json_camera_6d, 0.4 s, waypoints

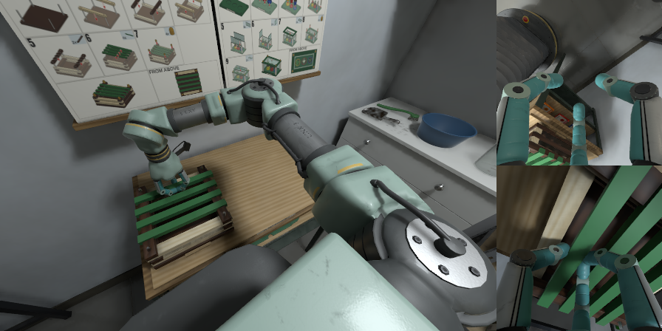R -240 72 592, -1 66 75, 47 66 -58, 14, tips 0 -22 146, 6 10 141, -6 10 141. L -487 348 243, 0 69 72, -95 22 -21, 49, tips 0 33 147, 28 -17 146, -28 -16 147. Base. Head -34 46. Camera 715, 0 -70 -72
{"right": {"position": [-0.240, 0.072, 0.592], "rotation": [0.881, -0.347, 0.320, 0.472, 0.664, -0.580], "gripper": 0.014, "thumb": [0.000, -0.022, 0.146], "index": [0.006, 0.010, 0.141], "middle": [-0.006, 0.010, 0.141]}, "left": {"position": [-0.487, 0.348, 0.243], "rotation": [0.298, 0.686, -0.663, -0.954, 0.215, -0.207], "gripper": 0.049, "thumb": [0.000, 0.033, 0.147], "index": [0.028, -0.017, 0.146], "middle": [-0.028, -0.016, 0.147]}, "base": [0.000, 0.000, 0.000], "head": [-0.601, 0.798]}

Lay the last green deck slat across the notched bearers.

{"right": {"position": [-0.245, 0.076, 0.592], "rotation": [0.881, -0.344, 0.324, 0.472, 0.680, -0.561], "gripper": 0.000, "thumb": [0.000, -0.004, 0.137], "index": [-0.003, -0.001, 0.133], "middle": [0.003, -0.001, 0.133]}, "left": {"position": [-0.487, 0.348, 0.243], "rotation": [0.298, 0.686, -0.664, -0.954, 0.214, -0.207], "gripper": 0.049, "thumb": [0.000, 0.033, 0.147], "index": [0.028, -0.017, 0.147], "middle": [-0.028, -0.017, 0.147]}, "base": [0.000, 0.000, 0.000], "head": [-0.600, 0.797]}
